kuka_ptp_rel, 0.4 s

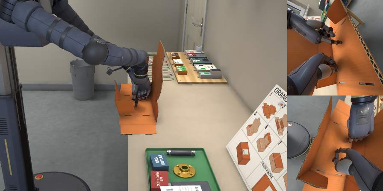R joints 65 17 -93 73 71 -68 -17, 504 -56 884, -13 -49 -87, 21 84 -50, 0, tips 32 78 94, 29 113 120, 5 40 64, -10 38 59, -22 38 54. L joints 28 32 -57 94 25 -46 -17, 540 112 864, 38 24 -89, -45 89 5, 0, tips 17 -55 122, 20 -71 125, 2 -58 129, -13 -55 121, -27 -57 109. Torso joints 835. Base. Camera 524 -1392 1505, 1 92 -40, 100 0 3

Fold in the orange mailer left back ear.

R: PTP_REL {A1 -0.05, A2 -0.31, A3 0.09, A4 -0.89, A5 0.32, A6 0.06, A7 -0.64}
R: SET_index({index_x -0.1, index_y -3.2, index_z 0.7})
L: PTP_REL {A1 -1.54, A2 -1.64, A3 0.21, A4 -2.73, A5 -3.94, A6 2.35, A7 1.65}
L: SET_thumb({thumb_x 2.3, thumb_y -3.1, thumb_z -4.0})
L: SET_index({index_x 0.6, index_y 1.2, index_z 0.1})
L: SET_middle({middle_x -0.7, middle_y -6.0, middle_z 7.1})
L: SET_ring({ring_x 0.4, ring_y 1.4, ring_z -0.3})
SET_base({forward 0.1, left 0.0, turn_left 0.05})
